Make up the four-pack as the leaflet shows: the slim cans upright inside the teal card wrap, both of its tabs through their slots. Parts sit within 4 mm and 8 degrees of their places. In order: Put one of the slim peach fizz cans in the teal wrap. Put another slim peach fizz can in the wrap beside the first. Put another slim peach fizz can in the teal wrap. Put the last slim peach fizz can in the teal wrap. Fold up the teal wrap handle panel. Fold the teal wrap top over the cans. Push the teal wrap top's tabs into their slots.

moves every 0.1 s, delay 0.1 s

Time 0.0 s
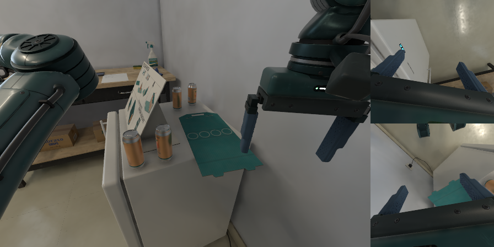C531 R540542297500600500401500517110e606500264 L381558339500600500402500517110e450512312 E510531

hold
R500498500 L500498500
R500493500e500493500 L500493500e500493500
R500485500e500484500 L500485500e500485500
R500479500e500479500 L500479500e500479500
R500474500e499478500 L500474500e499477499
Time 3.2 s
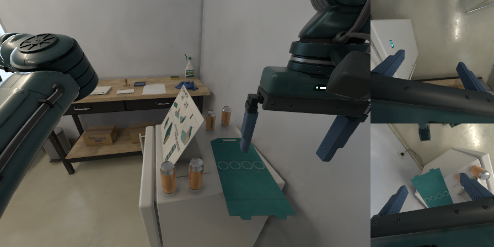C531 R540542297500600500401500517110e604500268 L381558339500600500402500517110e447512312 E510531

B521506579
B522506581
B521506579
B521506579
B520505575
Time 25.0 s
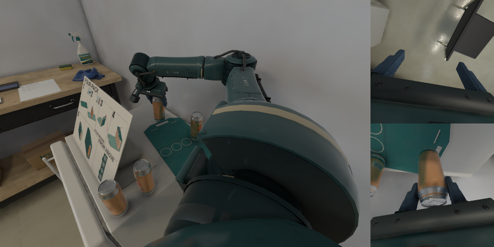C538 R474587397515590542408496540053e540537356 L357555148500600500454500411110e404509206 E437538

R531508479499515500500
R533513477499514500500
R532515477499512500500
R528514479499511498500
R522511484498508497500
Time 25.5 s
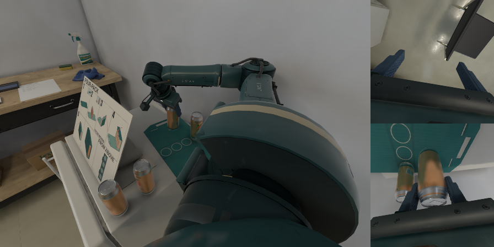C538 R491593385524590537421497561053e552541352 L357555148500600500454500411110e404509206 E437538

R512507490498505498500
hold
hold
hold
R511504494
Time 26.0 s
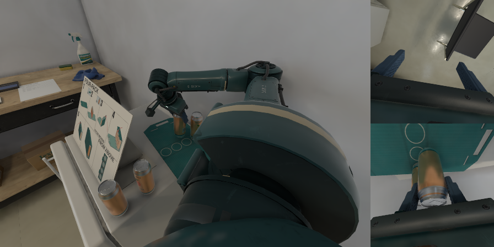C538 R495596382529590533425500566053e553542352 L357555148500600500454500411110e404509206 E437538

R521510489e521509488
R520516490e519509489
R512517495e510506494
R505512498
R501507499500500499516
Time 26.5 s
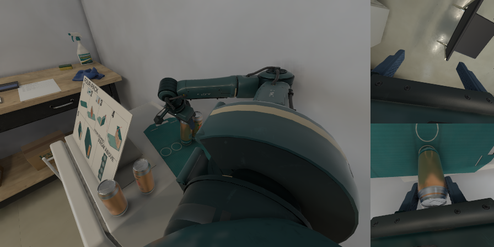C538 R503603378529590533425500566053e561544348 L357555148500600500454500411110e404509206 E437538

R500503500
hold
hold
hold
hold
R497484497
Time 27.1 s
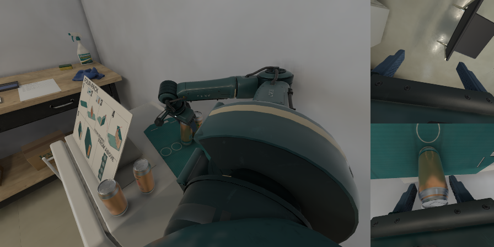C538 R503604378529590533425500566069e560544348 L357555148500600500454500411110e404509206 E437538

R494469494499500501511
R493461489499499501500
R493462486499497500500
R493474483497491500500
R494489482495486501500
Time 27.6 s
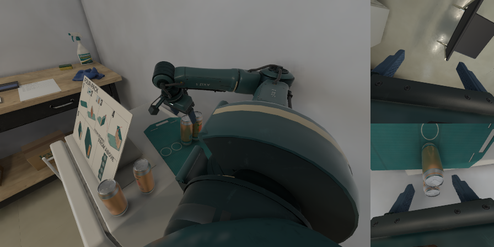C538 R499586372526591533421501561080e559544349 L357555148500600500454500411110e404509206 E437538

R496497481494484502500
R496500480493483502500
R495501479493483502500
R495501478494483502500e506506495
R495500478494484502500e505507496
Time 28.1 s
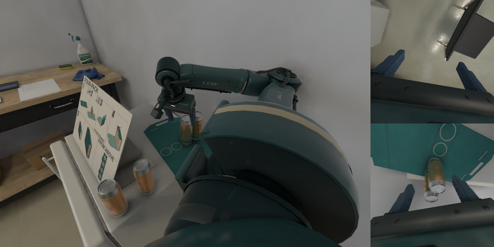C538 R497586361513595528406503533080e564545346 L357555148500600500454500411110e404509206 E437538

R495500478493484502500
R494500479493483502500
R493500479493483502500
R492501479494484502500
R491501478494483502500
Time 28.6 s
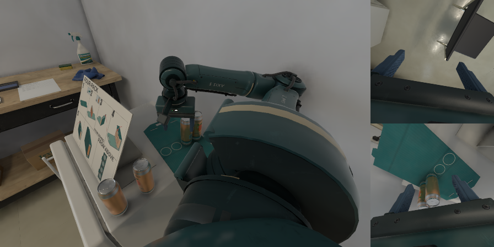C538 R493586350502598519400501503080e566547345 L357554148500600500454500411110e404509206 E437538

R484501472495483501500
R476501465496482500500
R469502462498482500500
R466502463498482500500
R465502463498482500500e450477519
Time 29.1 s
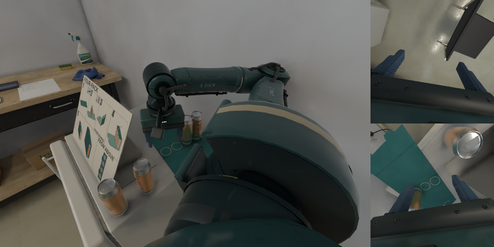C538 R480586332496599513405500470080e551540353 L357554148500600500454500411110e404509206 E437538

R465502465498483500500e446474515
R471501471499486500500
R479501479499491500500
R489500489499495501500
hold
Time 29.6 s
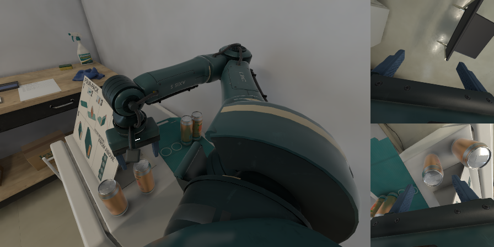C538 R467587319494599510414500450080e531532358 L357555148500600500454500411110e404509206 E437538

hold
hold
R500512502499501499495
R500524503499502499500
R501528503
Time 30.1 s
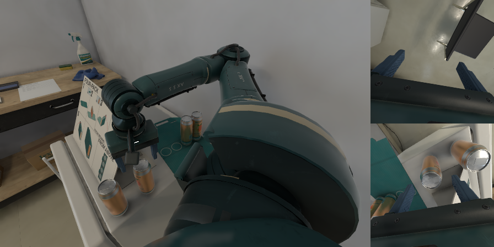C538 R467592319495599509413500451075e531533358 L357555148500600500454500411110e404509206 E437538

R501525502499501500500
R500522501
R500519500
R500511500
hold
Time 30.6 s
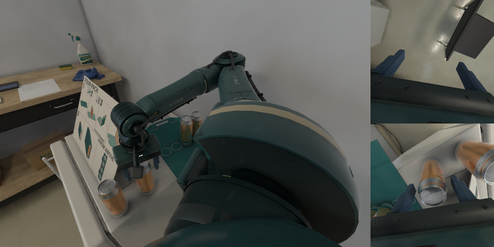C538 R467603320495600509413500451075e530537358 L357555148500600500454500411110e404509206 E437538

R500500500
R500500500500500500472
hold
hold
hold
hold
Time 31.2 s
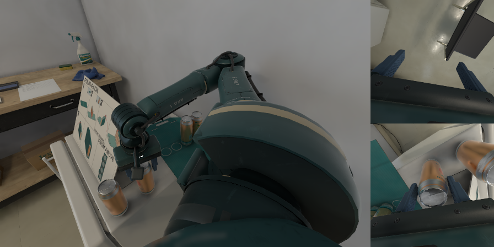C538 R467603320495599509413500451053e530537358 L357555148500600500454500411110e404509206 E437538

hold
R500498500
R500491500500500500493
R500482500500500500504
R500479500
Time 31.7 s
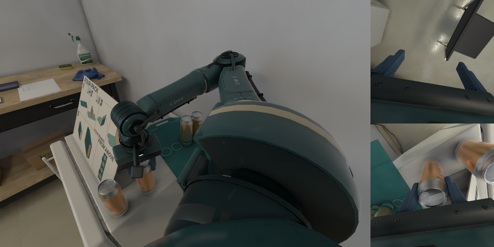C538 R467600320495600508413500451052e531536358 L357555148500600500454500411110e404509206 E437538

R499481500
R499488500
hold
hold
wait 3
R508491507499502502500
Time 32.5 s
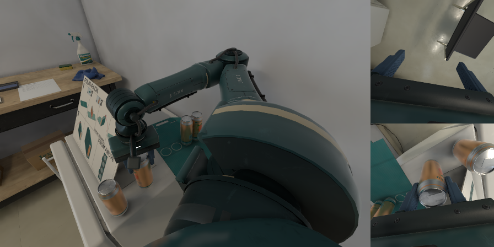C538 R467595320495600508413500451052e531535358 L357555148500600500454500411110e404509206 E437538

R517484515499505503500
R524486522499510502500
R527493525499514500500
R528496528500517499500
R529497528500517499500
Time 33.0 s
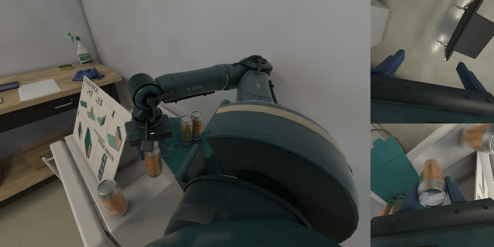C538 R476590328493600507407496464052e549539354 L357555148500600500454500411110e404509206 E437538

R529497528500517499500
R528498528500516499500e529517481
R523500528500517499500
R516502525500517498500
R509502519501516498500
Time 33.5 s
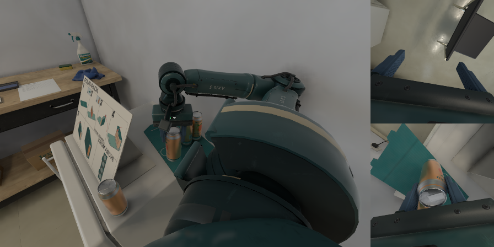C538 R492589345498600508400498498052e567548343 L357555148500600500454500411110e404509206 E437538

R504502514502516498500
R502502511501517499500
R501502510500517499500
R500503511500516500500
R499504511501516500500
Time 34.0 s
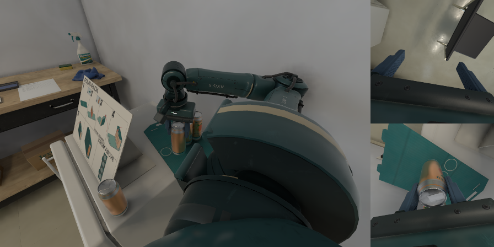C538 R494591352503600509404501528052e566547344 L357555148500600500454500411110e404509206 E437538

R498504511501517500500
R498504510500517500500
R498504511500516500500
R498504511500516500500
R498504511500516500500
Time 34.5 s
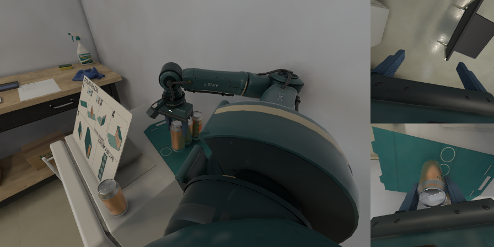C538 R493594358506599508417501556052e564545346 L357555148500600500454500411110e404509206 E437538

R498504510500516500500
R498503508501513500500
R498502506502509500500
R499500503501504500500
hold
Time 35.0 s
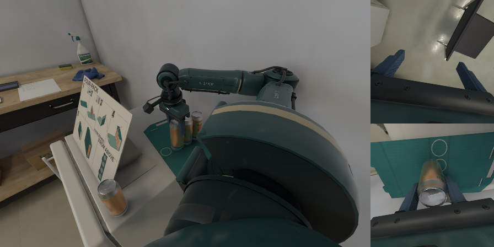C538 R492596362508599508433500574052e562544347 L357555148500600500454500411110e404509206 E437538

hold
R498504510
R496510519
R496515517
R498516510
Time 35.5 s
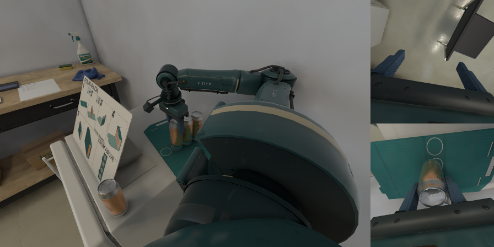C538 R491599367508599507433500574052e560544349 L357555148500600500454500411110e404509206 E437538

R499511503
R500506500500500500516
hold
R500502500
hold
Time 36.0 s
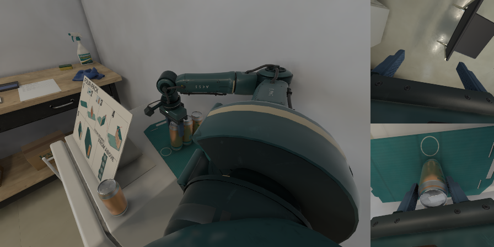C538 R490603369508599507433500574066e559543349 L357555148500600500454500411110e404509206 E437538

hold
hold
R500484500
R499469498500500500511
R499462494500498500500
R500466491500495500500e500503500 Le500499500
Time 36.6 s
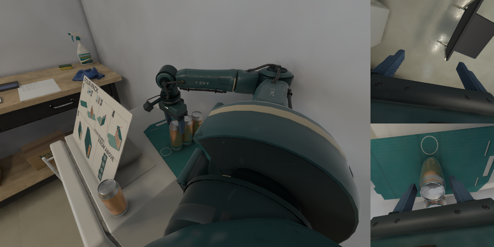C538 R490595368508599507432500574076e559543349 L357555148500600500454500411110e404509206 E437538

R501477487499490500500
R502490485498485501500
R504498483497483501500
R504499481497482501500
R504500480497482501500
